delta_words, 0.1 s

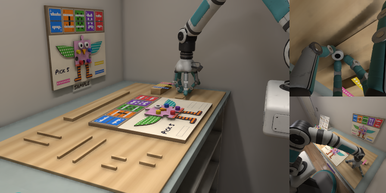R 193 309 1238, 0 100 0, -91 0 42, 25, tips 0 -20 147, 109 -35 133, 13 17 147, -12 17 147, -113 -37 129. Base. Camera 336, 0 27 96, 100 0 0

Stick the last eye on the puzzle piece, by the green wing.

R down 6 near 1 tipaway 0 close 8t500502500i504498495m497496500r503496500l501501501 B500500500
